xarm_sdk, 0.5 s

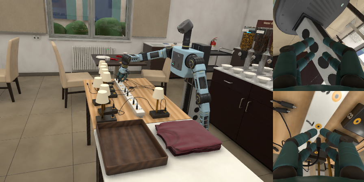R 571 -185 896, 13 -22 -97, 87 49 1, 4, tips 18 -10 131, 19 10 131, -19 11 132, -19 -11 132. L -26 224 473, -10 -77 -63, 66 -53 53, 17, tips 19 17 131, 19 -17 131, -19 -16 131, -19 17 131. Base. Camera 966 1540 1465, -29 -89 -36, -96 28 7
right.set_servo_cartesian([571.3, -185.4, 896.1, 179.6, 14.6, 118.9])
right.set_gripper_position(31)
right.move_thumb(18.4, -9.9, 131.0)
right.move_index(18.6, 10.4, 131.3)
right.move_middle(-18.6, 11.4, 131.6)
right.move_ring(-18.6, -11.5, 131.6)
left.set_servo_cartesian([-26.0, 223.7, 472.7, 139.9, 34.2, 26.3])
left.set_gripper_position(131)
left.move_thumb(18.6, 16.8, 131.2)
left.move_index(18.6, -16.6, 131.1)
left.move_middle(-18.6, -16.4, 131.0)
left.move_ring(-18.6, 16.7, 131.1)
base.move(0.0, 0.0, 0.0)

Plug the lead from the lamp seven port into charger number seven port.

right.set_servo_cartesian([564.8, -173.0, 872.0, 179.8, 15.9, 119.0])
right.set_gripper_position(30)
right.move_thumb(18.3, -9.8, 131.6)
right.move_index(18.6, 10.5, 131.3)
right.move_middle(-18.6, -8.5, 121.6)
right.move_ring(-18.6, 9.6, 121.6)
left.set_servo_cartesian([-26.0, 223.5, 472.8, 140.0, 34.2, 26.4])
left.set_gripper_position(134)
left.move_thumb(18.6, 16.4, 130.7)
left.move_index(18.6, -17.2, 130.6)
left.move_middle(-18.6, -16.8, 131.1)
left.move_ring(-18.6, 16.5, 131.1)
base.move(0.2, 0.1, 0.0)
